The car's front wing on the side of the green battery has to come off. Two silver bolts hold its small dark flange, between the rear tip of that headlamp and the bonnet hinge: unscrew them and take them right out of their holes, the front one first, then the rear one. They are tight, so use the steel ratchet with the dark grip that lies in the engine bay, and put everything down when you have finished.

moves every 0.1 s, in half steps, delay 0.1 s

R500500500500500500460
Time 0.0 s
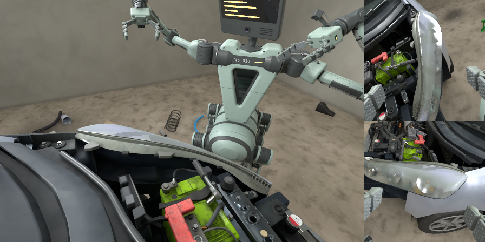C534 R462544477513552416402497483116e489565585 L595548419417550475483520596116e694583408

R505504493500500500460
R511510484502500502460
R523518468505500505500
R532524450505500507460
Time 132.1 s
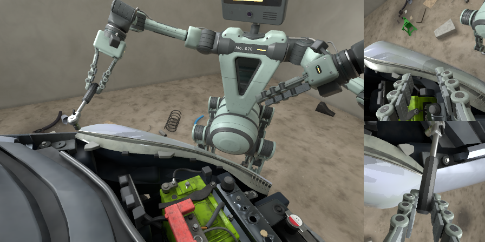C534 R429563398458581459411454500019e451531505 L563560373439567541578542546037e657568388

R416516498501514504500
R440534496499508504500
R467538495
R487534496
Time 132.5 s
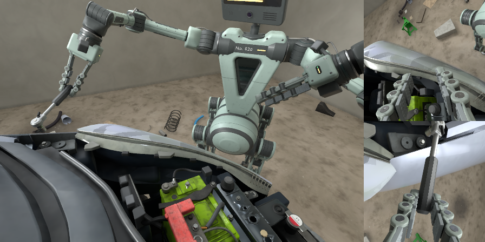C534 R412569398453581465413452507019e451533503 L563560373439567541578542546037e657568388

R497526494
R499522496
R500512498
hold
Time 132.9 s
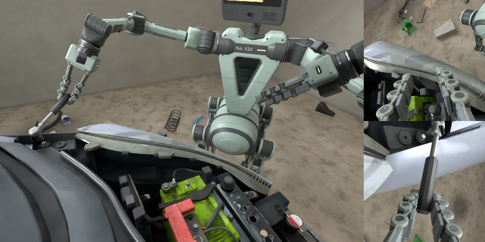C534 R411574397453581465413451506019e451534503 L563560373439567541578542546037e657568388

hold
R502502500
R502506498500500498500
R500508500
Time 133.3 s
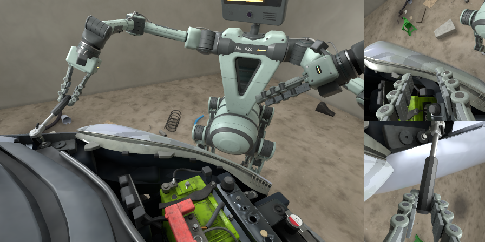C534 R411575397453581465412452506019e451534503 L563560373439567541578542546037e657568388

R500508500
hold
R502504502
R505502503498502500500
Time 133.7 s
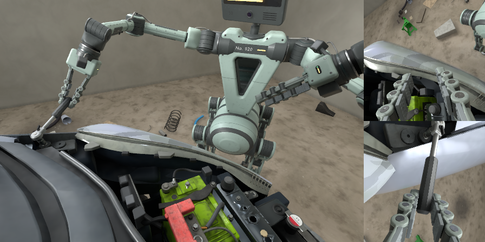C534 R411576397453581465412452506019e451535503 L563560373439567541578542546037e657568388

R505500503500504500500
R511500502500508500500
R518500499500514500500
R528504495496520501500
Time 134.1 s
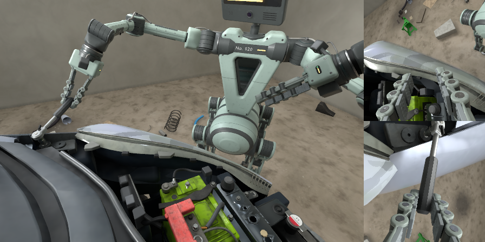C534 R414577397451581468413452513019e451534502 L563560373439567541578542546037e657568388

R537508494494526501500
R543508489494532501500e510480464
R544506483494534501500
R547506478494536501500
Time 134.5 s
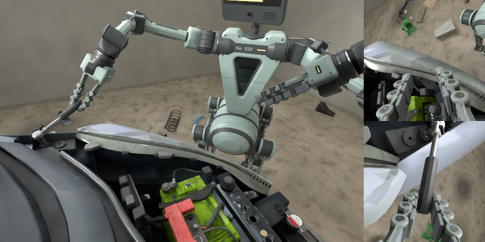C534 R424579394441578479422451539019e453531493 L563560373439567541578542546037e657568388

R546510474492538503500
R544512470492538503500
R540514471491534506500
R530514475491526508500
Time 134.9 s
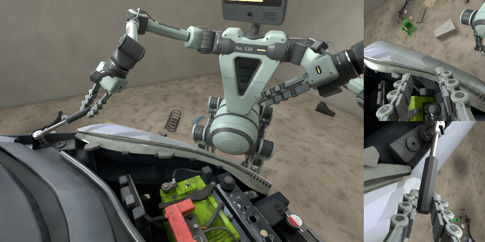C534 R432582388434575493437451560019e459529477 L563560373439568541578542546037e657568388

R519512483493518505500
R511506490494508501500
hold
hold
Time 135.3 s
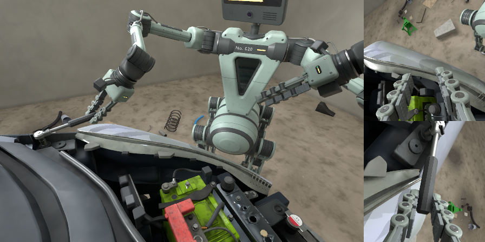C534 R434583386432573496444451567019e461529471 L563560373439567541578542546037e657568388

R502506500498498502500
R502512500497498505500
R500510502
R498504502498496500500
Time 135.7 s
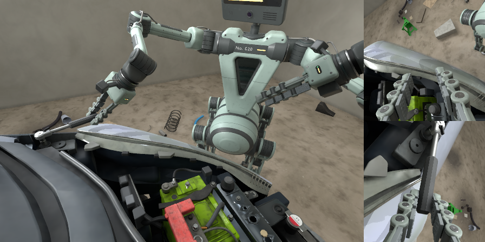C534 R435585386430571495445451568019e461530472 L563560373439567541578542546037e657568388

R493502509500492500500
R486500514500486500500
R481500519500482498500
R479500522502482498500
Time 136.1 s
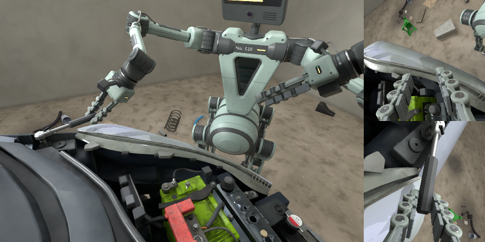C534 R432585389431571488439452564019e457531479 L563560373439567542578542546037e657568388

R479500522502482500500
R477502522502484502500
R479502520505486503500
R481502517505490503500
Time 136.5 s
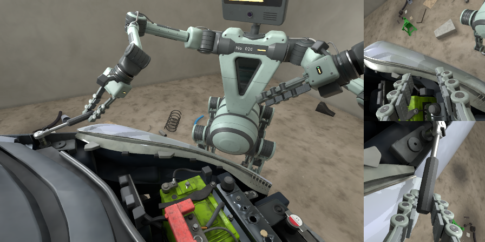C534 R430585391433572480433454558019e454532486 L563561373439567542578542546037e657568388

R482504515
R482504515505494503500
hold
hold
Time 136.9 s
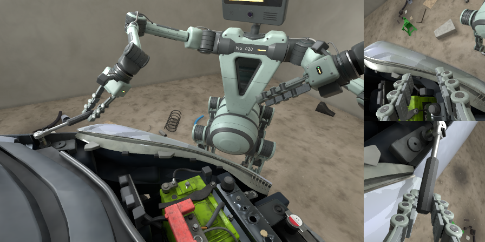C534 R430585391434572479432454557019e454532488 L563561373439567542578542546037e657568388

R475502520505492503500e495498519
R468502526505488503500
R463504531505488505500
R459506533507492505500
